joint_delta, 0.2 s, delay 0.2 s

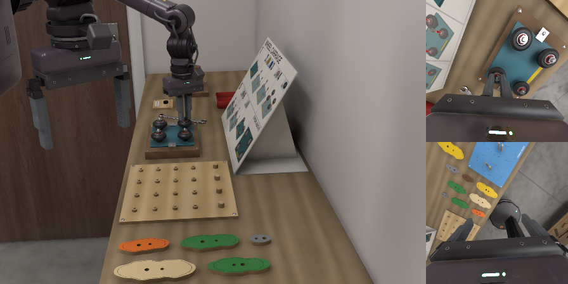R joints 158 54 -140 128 -77 33 -161, 373 -260 312, 0 0 -100, -74 -68 0, 110. L joints 98 74 -122 89 -65 3 -133, 433 469 63, 0 0 -100, -85 -53 0, 12. Torso joints 830. Base. Camera 589 -914 571, -5 92 -39, 100 4 -2

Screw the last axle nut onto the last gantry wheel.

L505498493497501503339515 B500500500
